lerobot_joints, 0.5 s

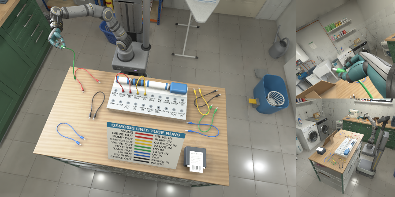R joints 108 20 71 65 48 67 16, 451 -223 438, 56 79 -25, 81 -58 0, 3, tips 14 28 105, 13 50 106, 5 38 53. Torso joints 467. Base. Camera 1069 313 1191, -45 -5 -89, -14 99 2
{"j1.pos": 108.2, "j2.pos": 20.0, "j3.pos": 71.5, "j4.pos": 65.0, "j5.pos": 48.5, "j6.pos": 66.6, "j7.pos": 16.4, "grip.pos": 3, "thumb_x.pos": 13.8, "thumb_y.pos": 28.4, "thumb_z.pos": 104.7, "index_x.pos": 13.2, "index_y.pos": 49.6, "index_z.pos": 105.8, "middle_x.pos": 5.3, "middle_y.pos": 37.8, "middle_z.pos": 52.7, "t1.pos": 466.6, "forward.pos": 0.0, "left.pos": 0.0, "turn_left.pos": 0.0}

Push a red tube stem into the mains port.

{"j1.pos": 108.2, "j2.pos": 20.0, "j3.pos": 71.5, "j4.pos": 65.0, "j5.pos": 48.4, "j6.pos": 66.6, "j7.pos": 16.4, "grip.pos": 0, "thumb_x.pos": 14.6, "thumb_y.pos": 40.8, "thumb_z.pos": 100.7, "index_x.pos": 15.1, "index_y.pos": 37.8, "index_z.pos": 101.8, "middle_x.pos": 5.3, "middle_y.pos": 37.9, "middle_z.pos": 52.7, "t1.pos": 466.6, "forward.pos": 0.0, "left.pos": -0.2, "turn_left.pos": 0.0}
